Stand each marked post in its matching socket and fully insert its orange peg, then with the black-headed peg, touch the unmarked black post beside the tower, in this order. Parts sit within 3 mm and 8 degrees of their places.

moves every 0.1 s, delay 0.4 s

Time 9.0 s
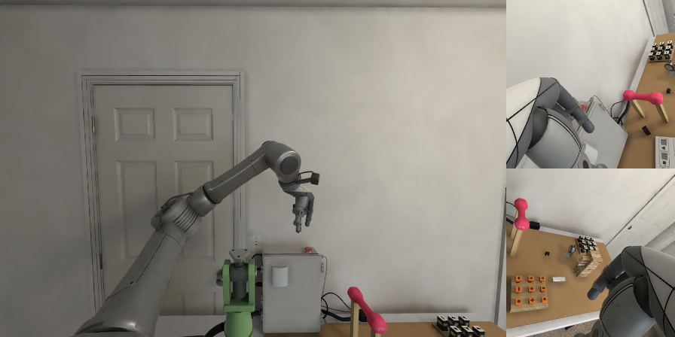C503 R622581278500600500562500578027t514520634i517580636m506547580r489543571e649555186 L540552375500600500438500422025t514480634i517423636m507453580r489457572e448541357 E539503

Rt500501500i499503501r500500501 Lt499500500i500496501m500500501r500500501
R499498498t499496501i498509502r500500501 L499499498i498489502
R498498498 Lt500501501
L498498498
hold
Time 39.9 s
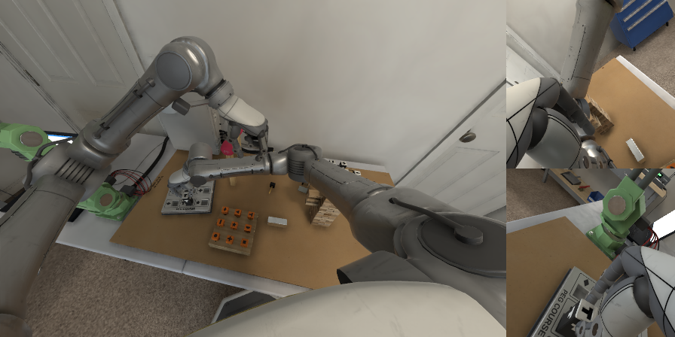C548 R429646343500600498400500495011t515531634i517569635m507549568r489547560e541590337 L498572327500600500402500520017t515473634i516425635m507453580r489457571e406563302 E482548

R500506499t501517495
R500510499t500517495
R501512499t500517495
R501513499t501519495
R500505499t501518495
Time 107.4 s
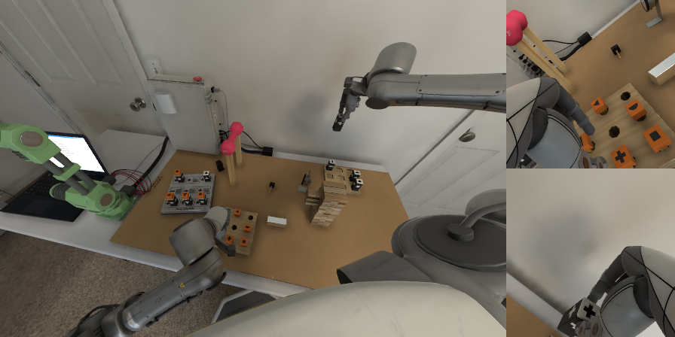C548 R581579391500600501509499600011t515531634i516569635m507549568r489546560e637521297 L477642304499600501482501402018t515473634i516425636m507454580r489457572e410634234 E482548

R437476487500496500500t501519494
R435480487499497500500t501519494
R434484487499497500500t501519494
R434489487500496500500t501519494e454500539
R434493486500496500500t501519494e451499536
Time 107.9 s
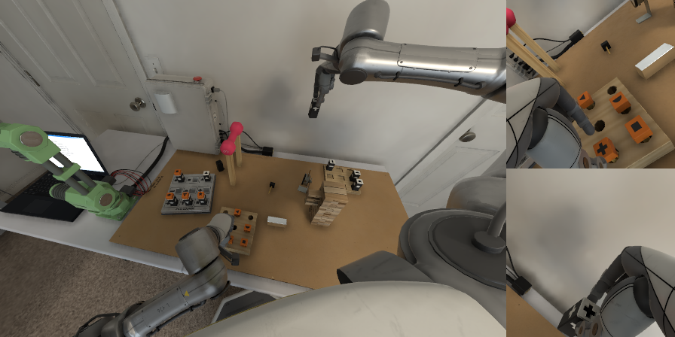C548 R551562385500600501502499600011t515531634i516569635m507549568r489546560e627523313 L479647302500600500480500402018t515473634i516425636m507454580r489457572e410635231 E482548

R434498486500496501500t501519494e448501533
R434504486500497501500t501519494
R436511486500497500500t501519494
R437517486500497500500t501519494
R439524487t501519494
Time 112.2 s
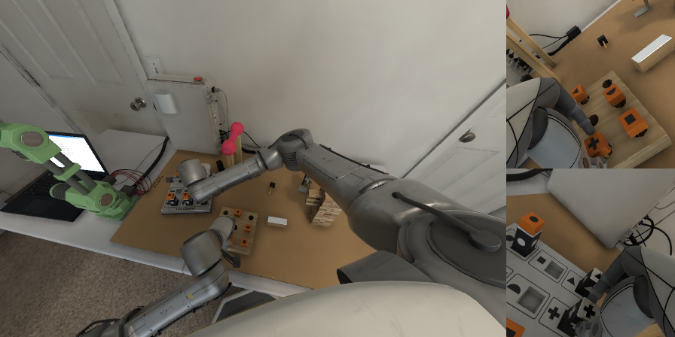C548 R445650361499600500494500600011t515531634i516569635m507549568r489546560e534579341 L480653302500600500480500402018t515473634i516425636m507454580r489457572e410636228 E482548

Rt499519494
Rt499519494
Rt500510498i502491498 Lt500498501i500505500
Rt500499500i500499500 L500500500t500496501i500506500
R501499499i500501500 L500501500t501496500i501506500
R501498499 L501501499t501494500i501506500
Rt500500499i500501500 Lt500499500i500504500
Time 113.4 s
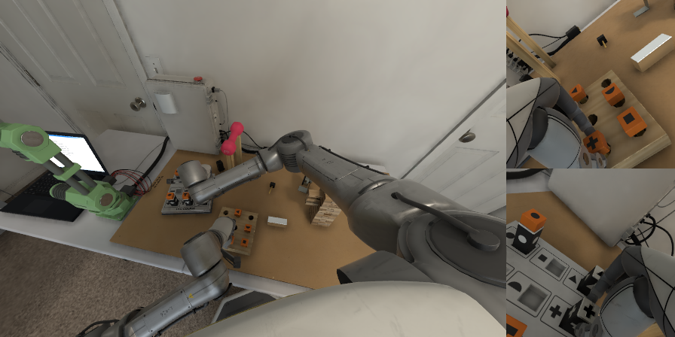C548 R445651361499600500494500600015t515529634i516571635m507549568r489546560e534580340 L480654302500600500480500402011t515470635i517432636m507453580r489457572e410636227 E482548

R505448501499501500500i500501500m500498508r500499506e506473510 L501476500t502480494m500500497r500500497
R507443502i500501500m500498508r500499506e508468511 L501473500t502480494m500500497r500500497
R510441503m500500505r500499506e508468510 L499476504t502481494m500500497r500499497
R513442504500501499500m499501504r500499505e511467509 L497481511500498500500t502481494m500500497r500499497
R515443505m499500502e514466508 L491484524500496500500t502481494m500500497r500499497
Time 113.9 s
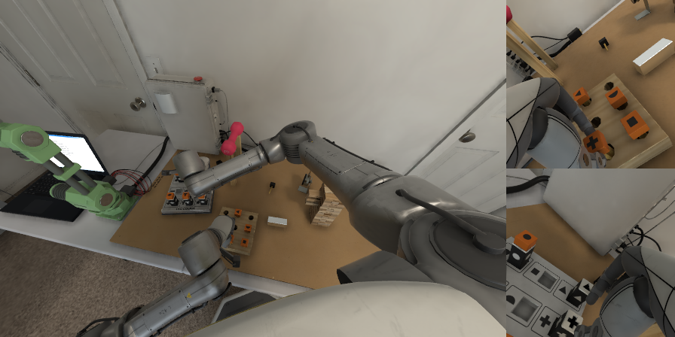C548 R445638361499600500494500600017t515527634i516573635m507548571r489545562e535574343 L480650302500600500480500402009t515468634i517433635m507453575r489457567e411636228 E482548

R518444505500501499500m500500502r500500502e515467507 L484486537500495500500t502481494m500500497r500499498e496490529
R521444506m500500502e518469505 L478487548500494500500t502481494m500499498e493486532
R524445507499502499500e521469504 L474488553500493500500t502481494i502519493m500499498r500498499e492484532
R529446507e524469503 L471489555501493501500t502481494m500499499
R534446508500502500500e531468501 L469490555501494501500t502481494
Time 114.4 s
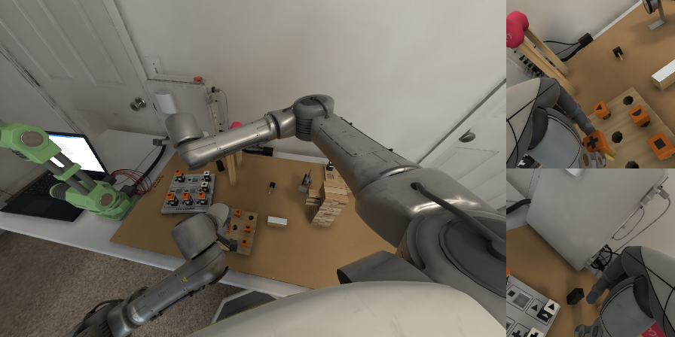C548 R451608364499600500496500600017t515527634i516575636m507547578r489544570e541557348 L477639309500600500484500401009t516468634i518433636m507453570r489456562e413634238 E482548

R539448509e535455497 L468491555501494500500t502481494
R544451510500502499500e540456494 L466493554501494500500t502481494
R548455511499502499500e543467491 L466493549502495500500t502481494
R552461512499502499500 L469495542502496501500t502481494
R556469513499503499500 L476496532502496501500t502481494
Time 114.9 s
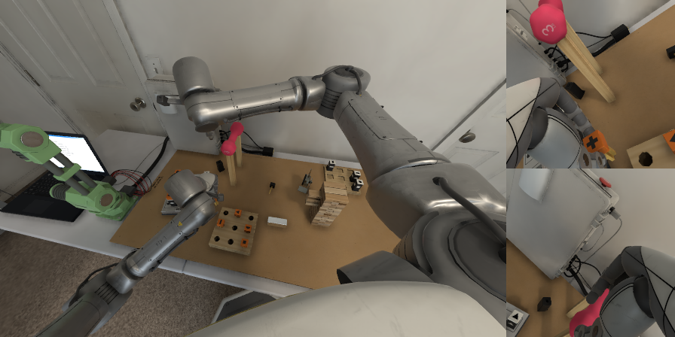C548 R466580368498600500499500600017t515527634i516575636m507547580r489544571e554540350 L461634337500600499495499400009t516468634i516433635m507452568r489454561e408626254 E482548

R560475513 L484497520501497500500t502481494
R563482513500503500500 L491502510501498500500t502481494
R563489512500503500500e553495476 L496509503t502481494
R563496512500503499500e549497474 L499511500t502481494
R563502512500502499500e548501471 L499506499t502481494
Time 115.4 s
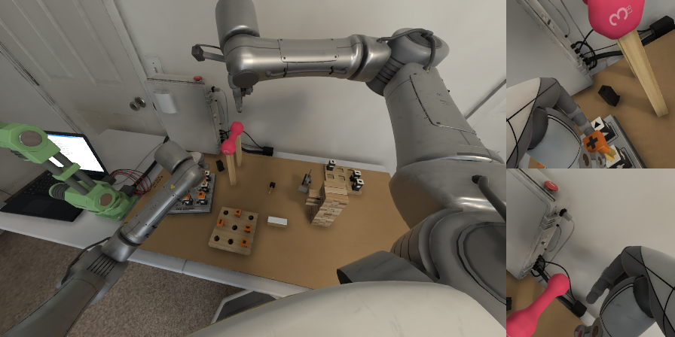C548 R492560375499600500503500600017t515527634i516575636m507547580r489544571e578524345 L446631360500600499503499400009t516468634i516433635m507452568r489453561e404617265 E482548

R562508512500502499500e545506470 Lt502481494
R561513512500503500500e540509470 Lt502481494
R560518512500503500500e537506468 Lt502481494
R558523511 Lt502481494
R556526510501502499500 Lt502481494
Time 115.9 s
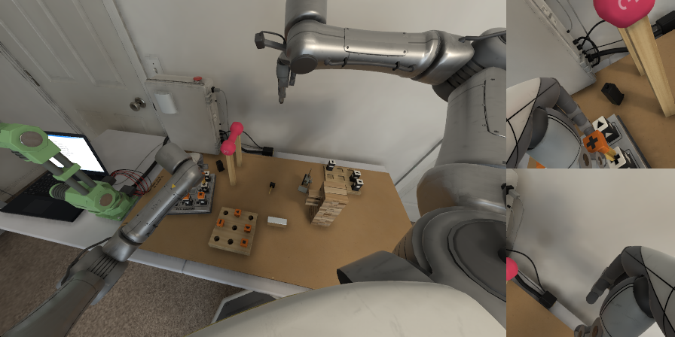C548 R526557383499600500507500600017t515527634i516575636m507547580r489544571e607522332 L444635362500600500505500400009t516468634i516433635m507452568r489453561e404617265 E482548

R555530509501503499500 Lt501481494
R553534509500503500500 Lt501481494
R550537509500502500500 Lt501481494
R547540508501502500500 Lt501481494
R545544507501502500500 Lt501481494
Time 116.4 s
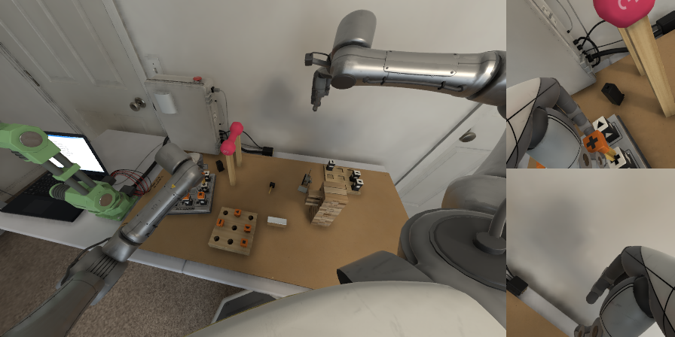C548 R557569390500600500511500599017t515527634i516575636m507547580r489544571e627524314 L444634362500600500505500400009t516468634i516433635m507452568r489453561e404617265 E482548

R542547507501502500500 Lt501481494
R538550507501502500500 Lt501481494
R533553506501502500500 Lt501481494
R529556505 Lt501481494
R525559504501502500500e499523508 Lt501481494
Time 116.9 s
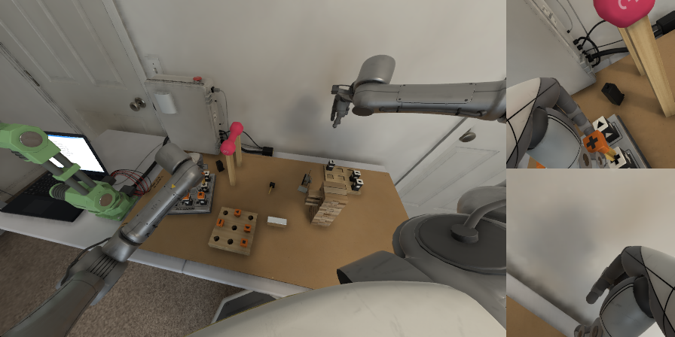C548 R583591396500600499515501599017t515527634i516575636m507547580r489544571e636526302 L444635362500600500505500400009t516468634i516433635m507452568r489453561e404617265 E482548

R520561503 Lt501481494
R513559502 Lt501481494
R508555500 Lt501481494
R503545500 Lt501481494
R500532499 Lt501481494
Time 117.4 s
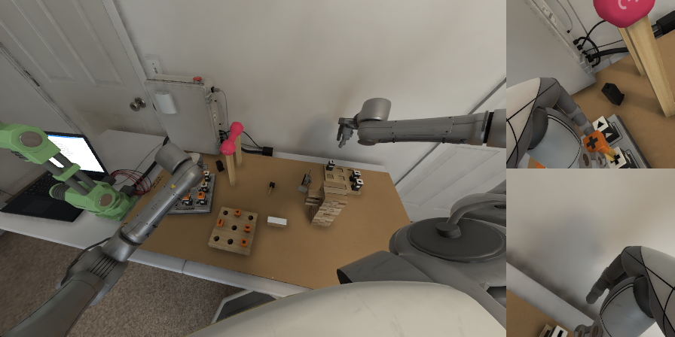C548 R599621399500600500517500598017t515527634i516575636m507547580r489544571e637534302 L444635362500600500505500400009t516468634i516433635m507452568r489453561e403617265 E482548

R498519499 Lt501481494
Lt501481494
R499500499 Lt501481494
Lt501481494
Lt501481494
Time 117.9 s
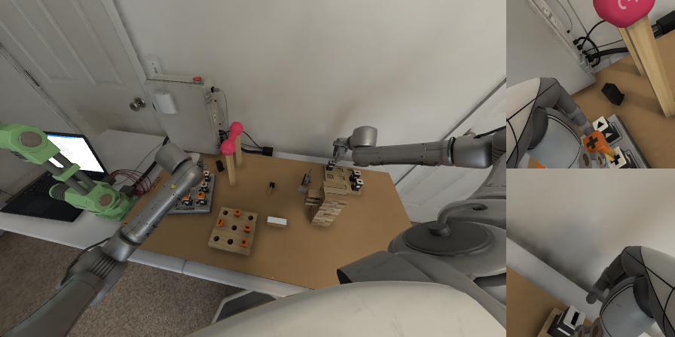C548 R603645400500600500518500598017t515527634i516575636m507547580r489544571e635549306 L444635362500600500505500400009t516468634i516433635m507452568r489453561e403617265 E482548

Lt501481494
Lt501481494
R498498499 L499499498t501481494
R497498499 Lt501481494
Lt501481494
L499499499t501481494
Lt501481494
R500499498 Lt501481494
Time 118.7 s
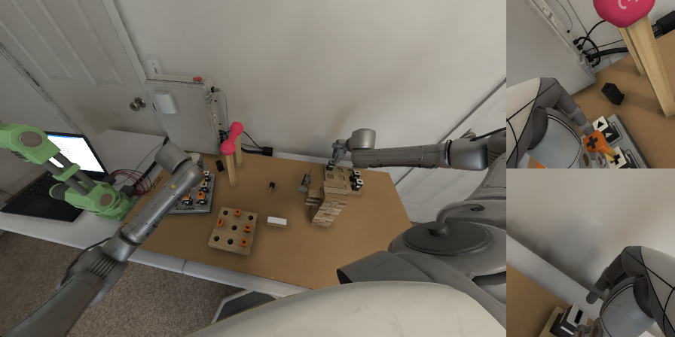C548 R603646400500600500518500598017t515527634i516575636m507547580r489544571e635551306 L444635362500600500505500400009t516468634i516433635m507452568r489453561e403617265 E482548

R500503498 L499502498501498499500t501481494
R500508498500501499500 L499504497501497498500t501481494
R499511499 L499505497t501481494
R499511499 L499505499t501481494
R500508499 L499508499t501481494
R500504499500500500500 L500510499t501481494
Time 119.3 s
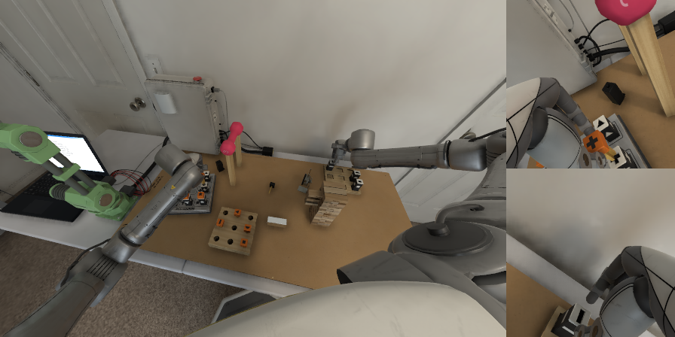C548 R602647400500600500518500598017t515527634i516575636m507547580r489544571e635551306 L443635361501600501506501400009t516468634i516433635m507452568r489453561e403617265 E482548

L500513498t501481494
R499499498 L499515498t501481494
L499514499t501482494
L499512499t500482494
L500509499t500481494
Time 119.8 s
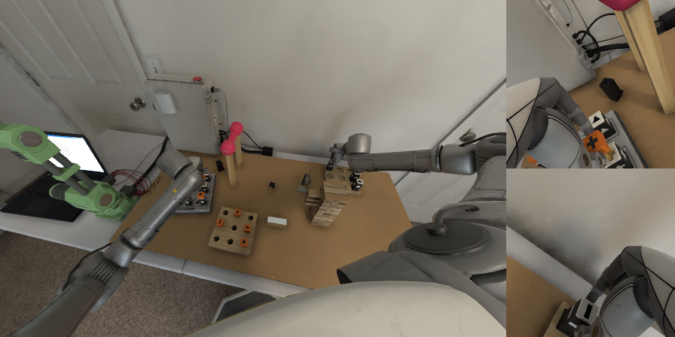C548 R603652400500600500519500598017t515527634i516575636m507547580r489544571e634555307 L443640361502600501507500400009t516468634i516433635m507452568r489453561e404619262 E482548

L500506499t500481494
Lt500481494
L499500498t500481494
Lt500481494
L499499499t500481494
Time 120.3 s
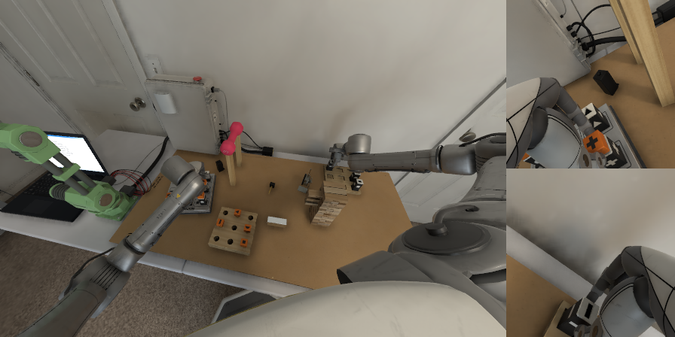C548 R602652400500600500519500598017t515527634i516575636m507547580r489544571e634555307 L444647361502600501507500400010t515468634i517433635m507452568r489453561e405621260 E482548

Rt500501500i500498500 Lt500486496i502515495
Rt501504500i500495500 Lt500495499i501505499
R499499499i500495500 L499498499t500501500i500499500
R499500499i500494500
Rt500499500i500498499 L500498499
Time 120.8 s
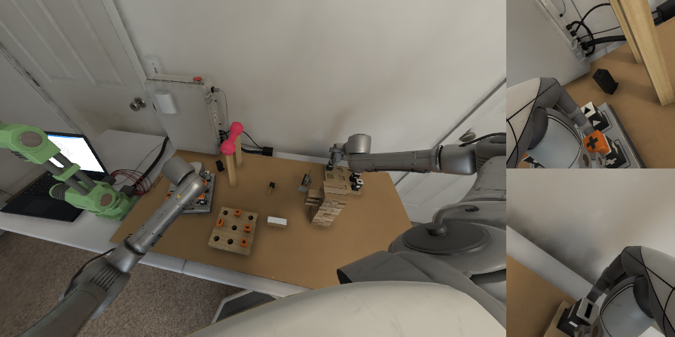C548 R602652400500600500519500598017t515527634i516575636m507547580r489544571e634555307 L443647361502600501507501400010t515468634i517433635m507452568r489453561e405622260 E482548

Rt500506499i501492498m500500499r500500499 L500498499t500501500i500499500
R500495498t501514497i502486496m500500497r500500497 L500496499t500503500i500497500
R500478499t502519495i503483495m500500496 L499487498t500504500i500496500
R499460499t501518495m500500496r500500497e503471499 L500477498i500496500m500500502r500501502
R498457498500498500500t501519494i502482494m500500497r500500497e504470498 L503477495500501500500t500501500m500501506r500501505
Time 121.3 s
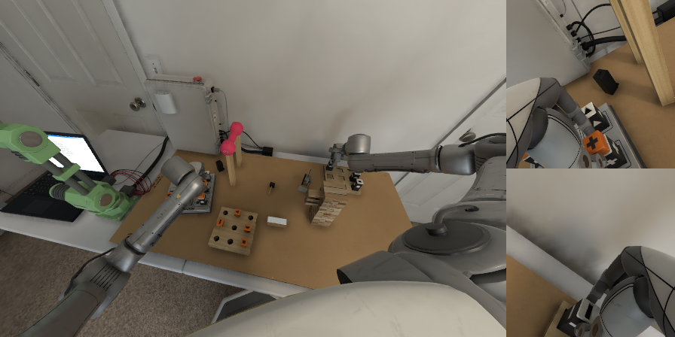C548 R602652400500600500519500598013t515529634i516570635m507547580r489544571e634556307 L443647361502600501507501400013t515470634i516431636m507452568r489453561e405622260 E482548

R495463496500495500500t502519494m500500497r500500497 L508482491500503500500t500499500m500500506r500503507
R485461492499491500500t501518494m500500497r500500497 L521486481500505501500m499500507r500502507
R474453487499488500500t502518494m500500497r500501497 L534489471500507501500m499500502r500501505
R463452482500486500500t502518495m500500497r500501497 L544493463499508500500m500500502r500500503e511508496
R455457478500485500500t501518495m500500497r500501497 L549498458499509500500m500500502
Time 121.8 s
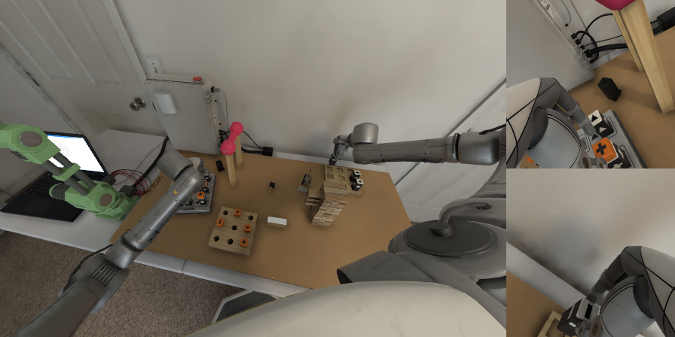C548 R602638400500600500517500599010t515531634i517569635m507547575r489544566e636546305 L445639360502600501506501400018t515474634i516426636m507453572r489455564e405620262 E482548

R449464477500484500500t501518495m500501497 L552505456499509500500r500500501
R447470476499484501500t501519494r500501498 L551510458499509501500m500500502
R445475475499485501500t501519494m500501498r499502499 L545516463499508500500m500500502
R443477475499485500500t501519494m500501499 L536519469499507500500m500500502
R442480475499485500500t501518495e492502515 L522518480500505500500
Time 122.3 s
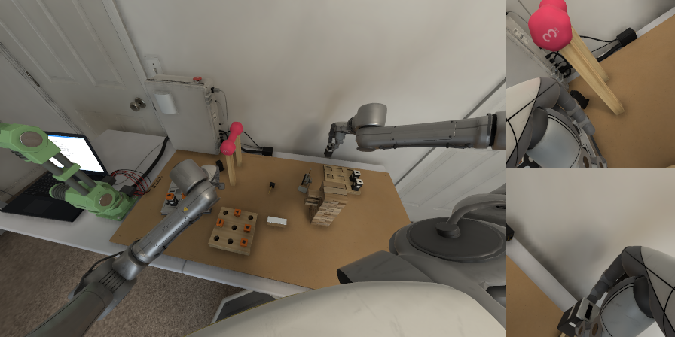C548 R585616392501600501494499600011t515531634i516569635m507547570r489545562e638533301 L465635344500600501493501400018t515473634i517425636m507453577r489457571e409623260 E482548

R440482475500485500500t501518495e488504520 L510515490
R440485475500486500500t501518494 L503511497
R440488476499486501500t501519494 L500508498
R440490477499486501500t501519494 L500504499
R439492477500486500500t501518495
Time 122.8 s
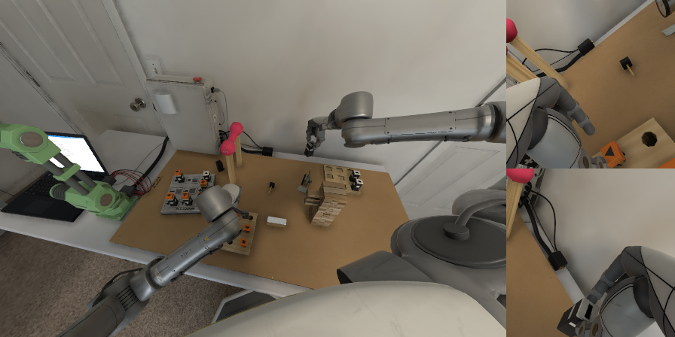C548 R556605379501600500467500594011t515531634i516569635m507549567r488547560e635531304 L484644329499600501481501402018t515473634i517425636m507453580r489456571e418631253 E482548

R439493477500486500500t501518495e469515536 L499499499
R438495478499485501500t501518495e465514536
R438497480499485501500t501519494e461515536
R438499481500486500500t501519494e455516537
R438500482501486500500t501519494e451515534
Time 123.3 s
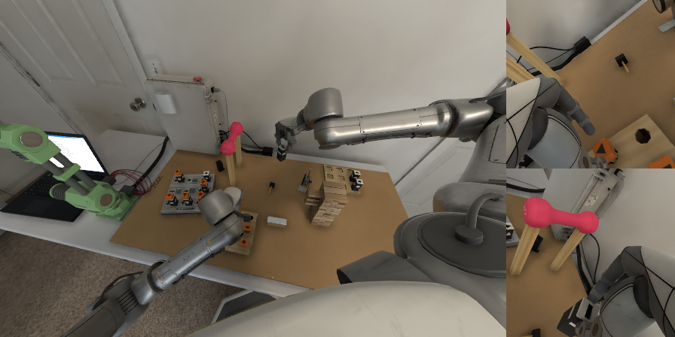C548 R525599366501600501444500583011t515531634i516569635m507549567r488547560e626538318 L485647329500600500481500402018t515473634i517425636m507453580r489456571e418631251 E482548

R437503483500486501500t501518494e450515530
R437505485500486501500t501518494
R437507487500486501500t501518495
R438509490500485501500t501518495
R438512492500485501500t501518495
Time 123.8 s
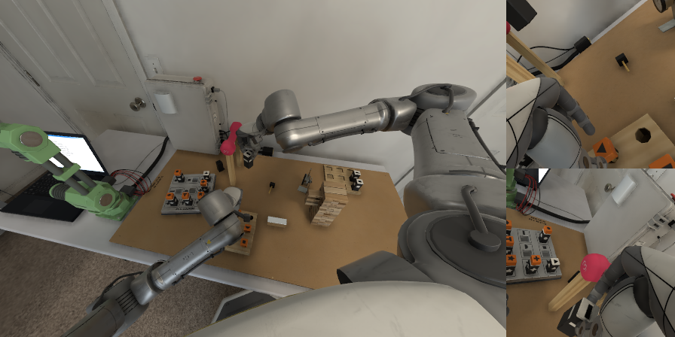C548 R493599356501600500424501565011t515531634i516569635m507549567r488547560e604545336 L485647329500600500481500402018t515473634i517425636m507453580r489456571e418631251 E482548

R438515494501486501500t501519494
R438517497501486501500t501519494e444512507
R440521501501486501500t501519494e446510503
R442525505500486501500t501519494e445509500
R445530508500486501500t501518495
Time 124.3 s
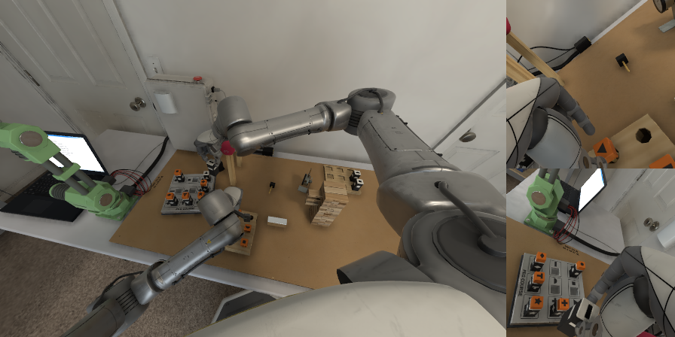C548 R460605351501600499410501543011t515531634i516569635m507549567r488547560e574552348 L485647329500600500481500402018t515473634i517425636m507453580r489456571e419631251 E482548

R448533512501486502500t501518495
R453537515501487502500t501519494
R459542517501487502500t501519494
R470544515501488502500t501519494
R481543512501491502500t501519494
